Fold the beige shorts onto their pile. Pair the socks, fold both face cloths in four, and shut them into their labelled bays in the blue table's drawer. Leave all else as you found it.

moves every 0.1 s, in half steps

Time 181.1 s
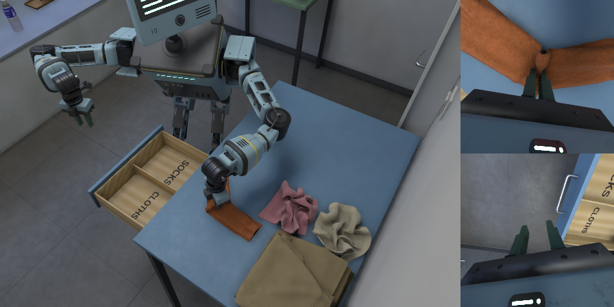C551 R343757502500600500598500480035e298719562 L478788423500600500545500411007e532737477

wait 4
L502496499500500500500
L503488501498500501500
L504476503497500504500
L504466503498500505500
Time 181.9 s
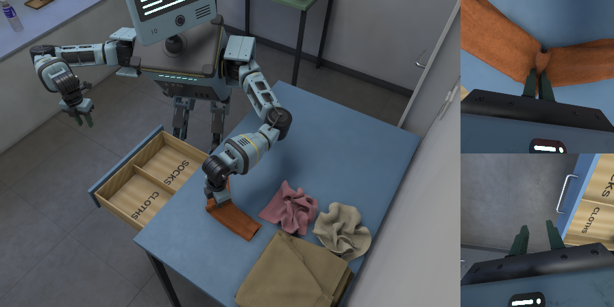C551 R343757502500600500598500480035e298719562 L478786423499600499545500411007e534736477

L505456502497500506500
L506452503497500506500
L507450505495498507500
L507450505494496510500
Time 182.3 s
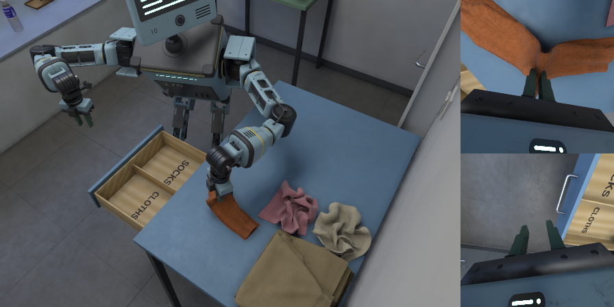C551 R343757502500600500598500480035e298719562 L479776423494600496546500411007e537733479

L510452506493496513500
L513452507492496515500
L514452508492496515500e536484519
L515452510492496515500
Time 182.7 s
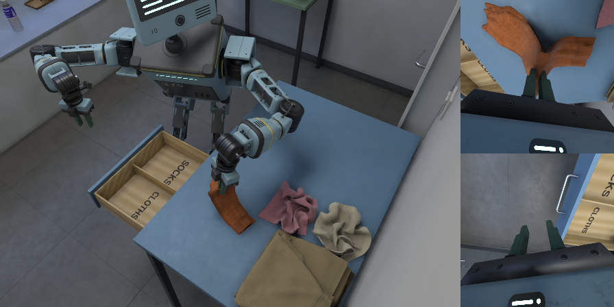C551 R343757502500600500598500480035e298719562 L482766425483598490549500413007e544730482

L512452509492496515500
L512452509492496514500
L511452508492496514500
L509454509493494513500
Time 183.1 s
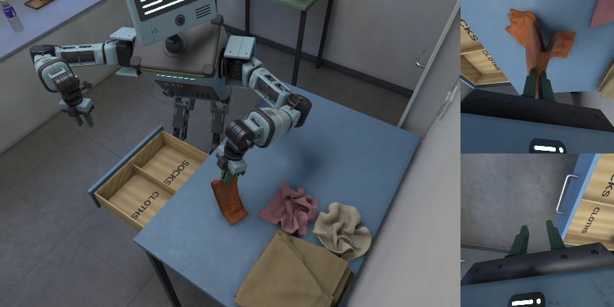C551 R343757502500600500598500480035e298719562 L484755427473595484552500414007e551728487

L506454511494492510500
L500454513495490507500
L496454518495488507500
L494456522497488506500
